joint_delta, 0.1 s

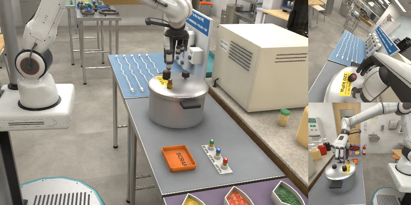R joints 6 18 92 16 82 -122, 614 83 267, 1 0 -100, 21 98 0, 55, tips 21 28 176, 34 105 178, 9 105 178, -14 57 94, -30 55 84. Torso joints 521. Base. Camera 333 -1186 735, 15 87 -46, 99 -15 5

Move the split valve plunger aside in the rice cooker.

R545508490479539455499t500500500i500499500m500500500r500500500l500500500 B500500500
